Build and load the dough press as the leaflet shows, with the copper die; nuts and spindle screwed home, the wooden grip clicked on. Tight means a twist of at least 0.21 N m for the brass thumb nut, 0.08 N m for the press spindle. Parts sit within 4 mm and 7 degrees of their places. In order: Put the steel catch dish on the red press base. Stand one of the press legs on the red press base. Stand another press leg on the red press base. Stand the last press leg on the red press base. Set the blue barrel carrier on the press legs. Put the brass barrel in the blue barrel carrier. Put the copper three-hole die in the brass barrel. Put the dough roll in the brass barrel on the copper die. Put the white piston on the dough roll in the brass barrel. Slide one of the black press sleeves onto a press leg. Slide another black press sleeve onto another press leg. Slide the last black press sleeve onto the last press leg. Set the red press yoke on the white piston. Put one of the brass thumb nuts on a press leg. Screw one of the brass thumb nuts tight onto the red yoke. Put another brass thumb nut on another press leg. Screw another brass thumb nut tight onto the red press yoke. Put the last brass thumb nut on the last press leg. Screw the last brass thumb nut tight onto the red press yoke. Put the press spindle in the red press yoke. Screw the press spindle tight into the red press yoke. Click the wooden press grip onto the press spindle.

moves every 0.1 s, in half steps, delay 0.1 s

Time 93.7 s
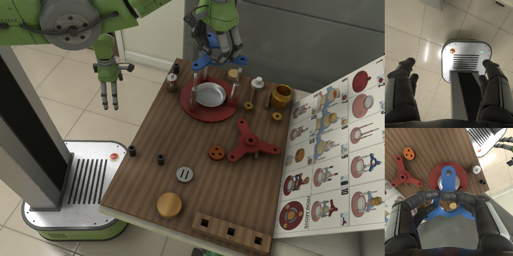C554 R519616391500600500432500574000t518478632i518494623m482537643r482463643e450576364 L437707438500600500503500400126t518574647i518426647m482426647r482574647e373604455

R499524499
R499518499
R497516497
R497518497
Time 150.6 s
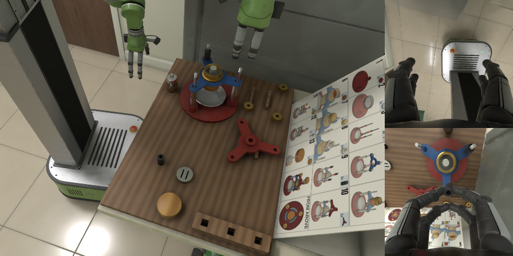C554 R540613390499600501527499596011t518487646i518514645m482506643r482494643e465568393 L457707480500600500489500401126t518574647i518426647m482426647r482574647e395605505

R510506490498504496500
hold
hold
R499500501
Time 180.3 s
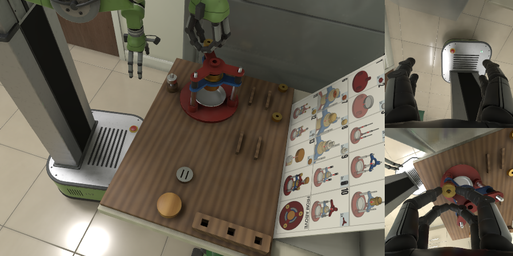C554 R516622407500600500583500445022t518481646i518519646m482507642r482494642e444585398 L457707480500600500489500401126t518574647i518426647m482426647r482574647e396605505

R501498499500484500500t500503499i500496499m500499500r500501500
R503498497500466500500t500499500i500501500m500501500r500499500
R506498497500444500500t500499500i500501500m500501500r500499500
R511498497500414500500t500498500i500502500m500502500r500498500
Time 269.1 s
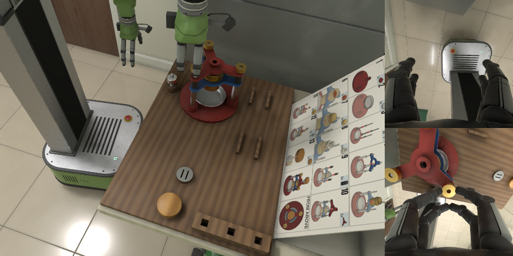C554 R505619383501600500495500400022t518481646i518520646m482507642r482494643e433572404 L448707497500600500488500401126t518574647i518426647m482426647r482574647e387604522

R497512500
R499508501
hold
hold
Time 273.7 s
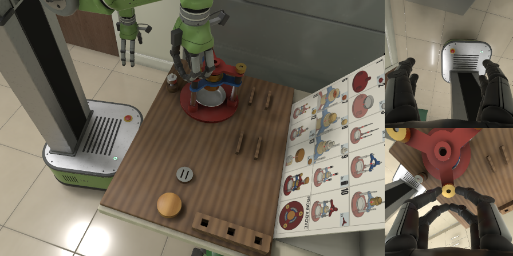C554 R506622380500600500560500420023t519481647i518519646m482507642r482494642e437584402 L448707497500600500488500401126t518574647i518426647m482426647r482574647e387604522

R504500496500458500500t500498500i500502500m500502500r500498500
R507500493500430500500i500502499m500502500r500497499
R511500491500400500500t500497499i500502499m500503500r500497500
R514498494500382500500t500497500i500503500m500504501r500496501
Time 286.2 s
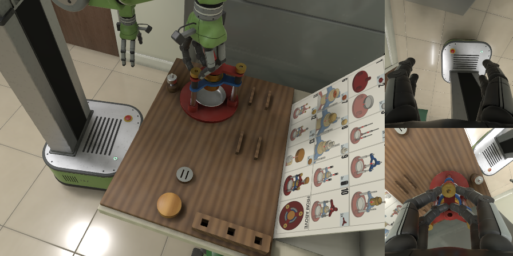C554 R514622385500600500441500581023t519481647i518519647m482508643r482491643e441581403 L448707497500600500488500401126t518574647i518426647m482426647r482574647e387604522

R501500482500626500500t500508497m500502500r500498500e505500494
R496498480500626500500t500511497i500486496m500497499r500504499e503500494
R492498482500624500500t500514495i500482493m500491497r500509497e500502494
R488498483500624500500t500515494i500479492m500490496r500510496e496500496
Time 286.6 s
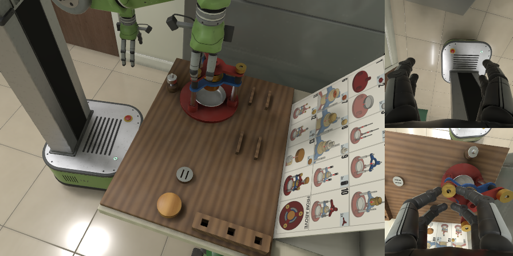C554 R514622381500600500527500596023t518481647i518520647m482509643r482491643e443582401 L448707497500600500488500401126t518574647i518426647m482426647r482574647e387603522

R485500486500626500500t500513495i500481493m500494498r500505498e491502497
R483500489500626500500t501511496i500484494m500499499r500501499e489502498
R481498494500626500500t501509497i500486495m500501500r500499500e487502499
R481498496500624500500t500508497i499488496m500502501r500498501e486504501
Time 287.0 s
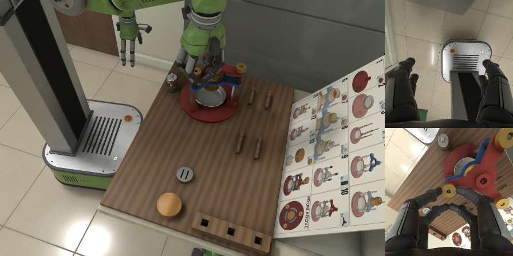C554 R511623378500600500592500539022t518482647i518520647m482507643r482493642e441582400 L448706497500600500488500401126t518574647i518426647m482426647r482574647e387603522

R480498501500626500500m500502501r500498501e485504502
R479500505499626501500m500502501r500498501e483500503
R481500509499624501500m500501500e483498506 Le499502499
R483500512500616500500i499488496e485504508
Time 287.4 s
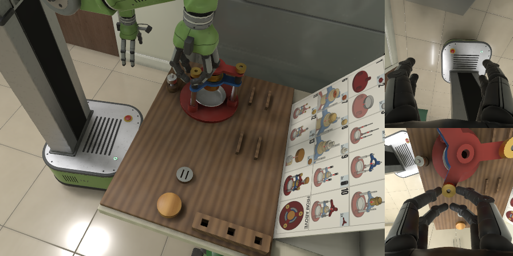C554 R508623379500600500588500452023t518481647i518520647m482509643r482491643e438583401 L448706497500600500488500401126t518574647i518426647m482426647r482574647e387603522

R489498509500576500500i499487496m500499500r500501500e492508506
R494498503t501510497i499486495m500498499r500502499e497504503
R497500500500506500500i499485495m500497499r500503499e500500500
Ri499485495m500498499e499500501
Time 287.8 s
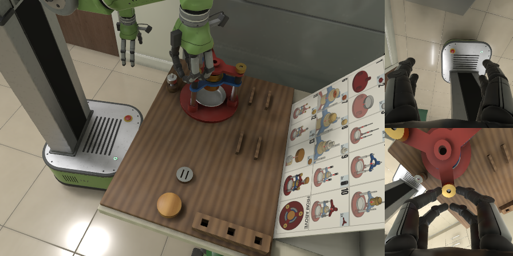C554 R506623380500600500559500419023t518481647i518520647m482508643r482492643e436584402 L448706497500600500488500401126t518574647i518426647m482426647r482574647e387604522

Ri499486496r500501500
R500498500500498500500t500507498i499490497m500501500
R500498500500492500500t500502499i500496499m500501500
R501498499500484500500t500499500i500501500r500499500
R501500496500466500500t500499500i500501500m500501500r500498500
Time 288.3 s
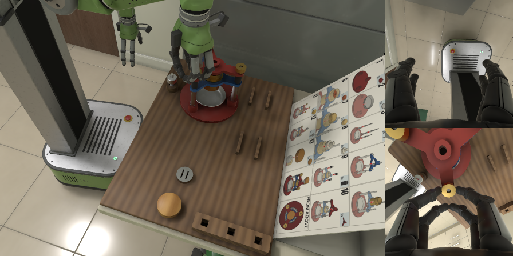C554 R506622380500600500560500420023t519481647i518520647m482508643r482493643e436583402 L448707497500600500488500401126t518574647i518426647m482426647r482574647e387604522

R504500496500446500500t500498500i500502500m500502500r500497500
R508498494500416500500t500498500i500502500m500503500r500497500
R514498494500390500500t500495499i500505499m500508501r500492501
R515498495500378500500t500497499m500511502r500489502
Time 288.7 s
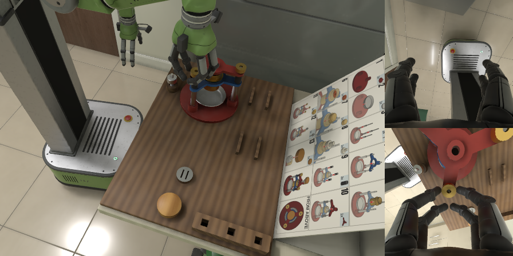C554 R507623379500600500586500449028t519478647i518522647m482510643r482490643e437581401 L448707497500600500488500401126t518574647i518426647m482426647r482574647e387604522

R517498499500374500500t500499500i500501500m500511503r500489503
R516498504501374499500r500492502
R516498509501374499500m500505502r500495502
R513498512501376499500i500499500e504472504 Le500498500
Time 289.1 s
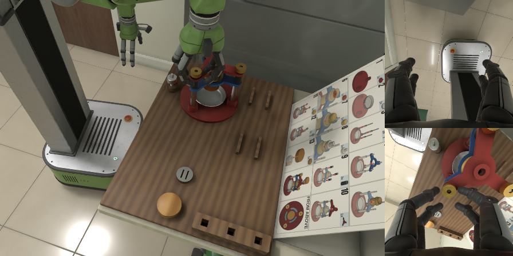C554 R512623379500600501589500545033t519476647i518525647m482521646r482478646e440576401 L448707497500600500488500401126t518574647i518426647m482426647r482574647e387604522

R510498515499376499500
R505498518499374499500m500501500
R502498518500374500500m500501500
R498498520500376500500
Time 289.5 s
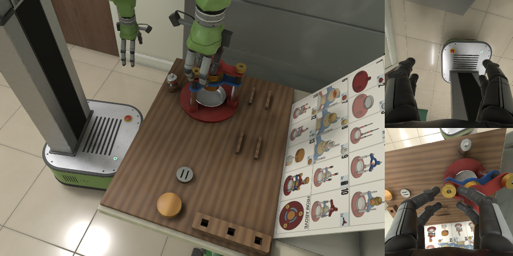C554 R514623381500600500532500595032t519476647i518524647m482523646r482477647e441572402 L448707497500600500488500401126t518574647i518426647m482426647r482574647e387604522

R494498519500376500500e493494507
R489498517500374500500e490504507
R486498515500374500500e489512506 Le499500501
R483498512500374500500e486512506
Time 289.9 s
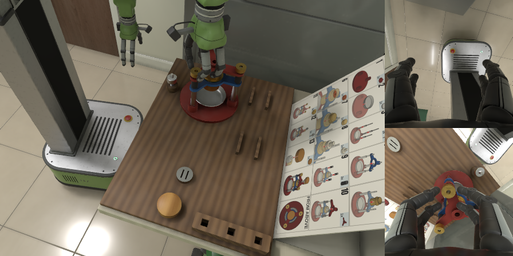C554 R513622385500600500436500577032t519476647i518524647m482524646r482477647e439571404 L448707497500600500488500401126t518574647i518426647m482426647r482574647e387604522

R481500509501376501500e485512505 Le500498500
R479500505501376501500e485510502
R479500502500374500500e482508502
R479498497500374500500e483510501 Le500498500
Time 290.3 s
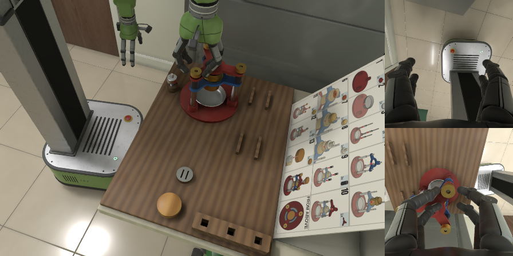C554 R510623387500600500400500499032t519476647i518524647m482524646r482477647e435573405 L448707497500600500488500401126t518574647i518426647m482426647r482574647e387604522

R481498491500374500500e487508499
R484498488500374500500e491504497
R485500486500374500500e491502497
R490500485500374500500e496498496
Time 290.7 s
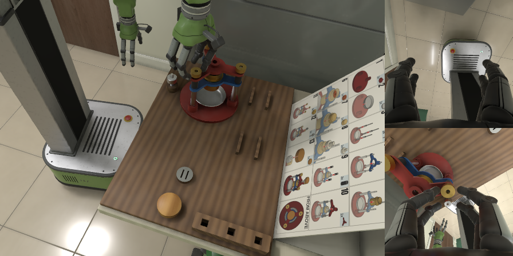C554 R507623385500600500430500428032t519476647i518524647m482524646r482477647e433574404 L448707497500600500488500401126t518574647i518426647m482426647r482574647e387604522

R494498483500382500500e500498494
R497498489500424500500e501498496
R498498496500470500500e501500499
hold
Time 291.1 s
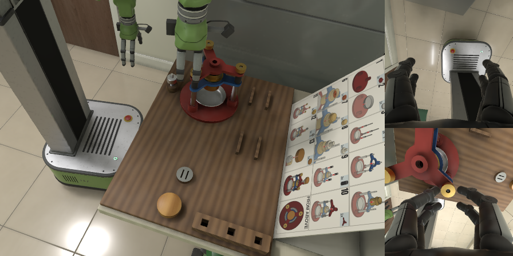C554 R505623382500600500500500400032t519476647i518524647m482524646r482477647e432574404 L448707497500600500488500401126t518574647i518426647m482426647r482574647e387603522

hold
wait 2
Rt500506500i500495500m500495500r500505500
R497500500500502500500
Rt500506500i500495500r500505500
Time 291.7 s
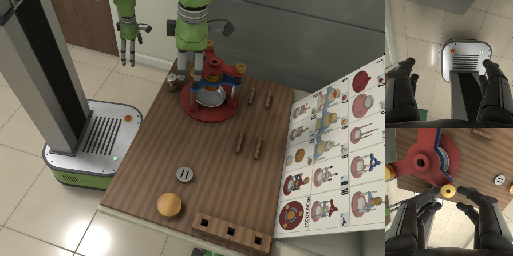C554 R505622382500600500502500400031t519477647i518523647m482523646r482477647e433574404 L448707497500600500488500401126t518574647i518426647m482426647r482574647e387603522

R497498500500502500500t500502499i500498500r500501500
R497498500500504500500t500510496i500488496m500490496r500511496
R499500501500512500500t500517493i500478491m500480492r500520491
R499500504500534500500t500520492i500473488m500477490r500524489
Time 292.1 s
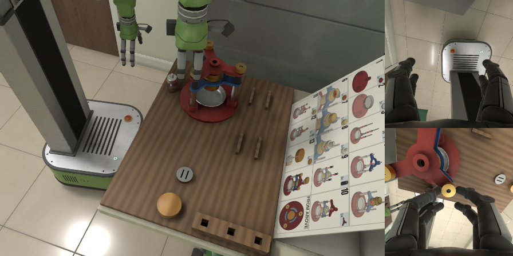C554 R505622383500600500500500400024t519480647i518520647m482518646r482483646e433574404 L448707497500600500488500401126t518574647i518426647m482426647r482574647e387603522

R500498508500560500500i500475489m500485493r500515493
R502498513500590500500i500476490m500491496r500509496
R506498514500612500500t500517494i500479492m500493498r500507498
R510498515500624500500t500515494i500480492m500495498r500505498
